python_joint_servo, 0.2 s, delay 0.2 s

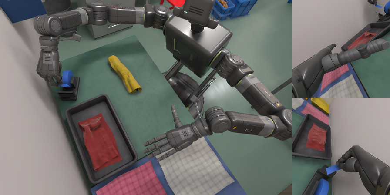R joints 115 39 -67 60 96 -73 -25, 711 -239 967, 16 5 -99, 68 72 15, 0, tips 14 42 125, 24 45 124, 7 51 127, -10 43 56, -22 42 51. L joints 124 72 -90 118 76 -50 31, 568 243 922, 32 -14 -94, -86 38 -35, 96, tips 122 -2 32, 27 -144 97, 5 -153 102, -18 -145 97, -40 -125 82. Torso joints 111. Base. Camera 774 274 1644, -37 -28 -89, -70 71 7
right.servo_j([1.999, 0.672, -1.178, 1.052, 1.683, -1.280, -0.444])
right.gripper.move(0.000)
right.move_thumb(0.014, 0.042, 0.125)
right.move_index(0.024, 0.045, 0.124)
right.move_middle(0.007, 0.051, 0.127)
right.move_ring(-0.010, 0.043, 0.056)
right.move_little(-0.022, 0.042, 0.051)
left.servo_j([2.166, 1.255, -1.577, 2.062, 1.332, -0.870, 0.541])
left.gripper.move(0.096)
left.move_thumb(0.122, -0.002, 0.032)
left.move_index(0.027, -0.144, 0.097)
left.move_middle(0.005, -0.153, 0.102)
left.move_ring(-0.018, -0.145, 0.097)
left.move_little(-0.040, -0.125, 0.082)
torso.move(0.111)
base.move(0.000, 0.000, 0.000)

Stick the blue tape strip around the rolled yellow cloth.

right.servo_j([2.054, 0.673, -1.156, 1.018, 1.690, -1.354, -0.453])
right.move_thumb(0.016, 0.058, 0.120)
right.move_index(0.022, 0.041, 0.122)
right.move_middle(0.006, 0.041, 0.122)
right.move_little(-0.021, 0.041, 0.051)
left.servo_j([2.165, 1.254, -1.578, 2.060, 1.331, -0.869, 0.540])
left.move_thumb(0.122, 0.000, 0.032)
left.move_index(0.027, -0.143, 0.097)
left.move_middle(0.005, -0.153, 0.103)
left.move_little(-0.041, -0.126, 0.082)
